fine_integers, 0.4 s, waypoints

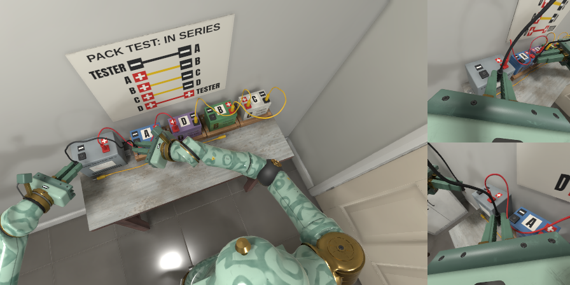R 621 151 166, 53 73 -43, 81 -59 0, 11. L 617 343 186, 68 -60 -43, -66 -75 0, 10. Base. Camera 255 54 922, 36 -17 -92, -36 -93 4
62147,15133,16564,-20666,-10461,-12994,1066,61658,34338,18573,22227,-8434,14113,993,0,0,0

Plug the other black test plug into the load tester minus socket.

65847,14880,16361,-20573,-10414,-13099,0,65942,34613,17652,22111,-8395,14223,0,-10,2,-1
